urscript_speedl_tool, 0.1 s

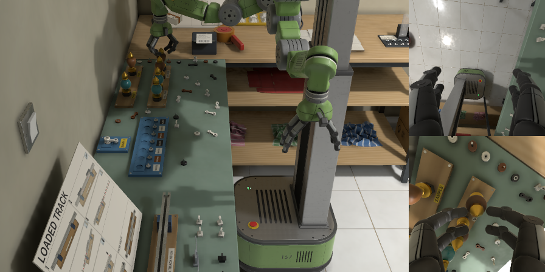R -189 917 2031, 1 100 1, 87 -1 49, 29, tips 18 -22 131, 18 23 131, -18 23 131, -18 -23 130. L 295 807 1163, 0 100 0, -100 0 -7, 126, tips 18 74 147, 18 -74 147, -18 -74 147, -18 74 147. Base. Camera 1016, 0 56 83, 100 1 0

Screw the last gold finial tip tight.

speedl(in_tool([0.001, 0.041, 0.000, 0.00, 0.03, -2.19]), a=5) # right
rq_move(196) # right
set_thumb([0.000, 0.000, 0.000]) # right
set_index([0.000, 0.000, 0.000]) # right
set_middle([0.000, 0.000, 0.000]) # right
set_ring([0.000, 0.000, 0.000]) # right
speedl(in_tool([0.000, 0.000, 0.000, 0.00, 0.00, 0.00]), a=5) # left
rq_move(0) # left
set_thumb([0.000, 0.000, 0.000]) # left
set_index([0.000, 0.000, 0.000]) # left
set_middle([0.000, 0.000, 0.000]) # left
set_ring([0.000, 0.000, 0.000]) # left
set_base([0.000, 0.000, 0.00])
